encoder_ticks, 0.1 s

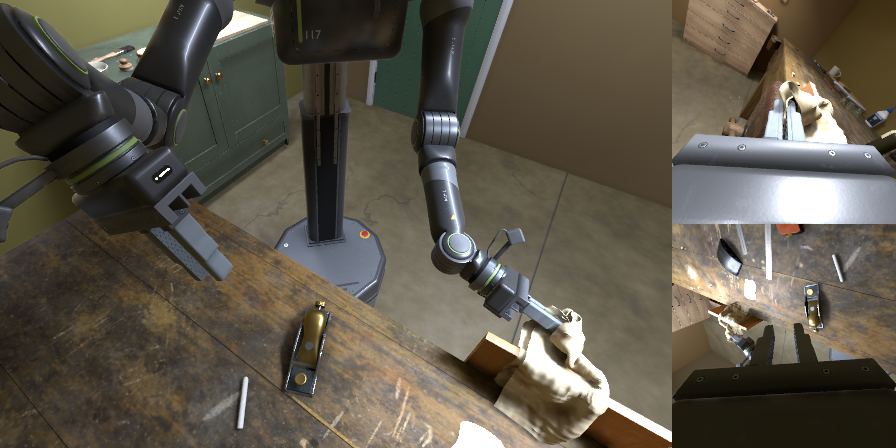R joints 58 29 71 53 -108 50, 692 -257 329, 27 42 -87, -46 -73 -50, 24. L joints 36 -5 45 -91 -50 127, 743 253 98, 78 62 -13, 59 -64 49, 3. Torso joints 831. Camera 912 -171 618, -66 14 -74, 19 98 2
2709,2374,2853,2646,824,2612,24,2459,1988,2560,1016,1483,3496,3,831

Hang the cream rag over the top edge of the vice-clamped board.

2709,2374,2853,2646,823,2612,24,2455,1989,2564,1014,1487,3519,0,831
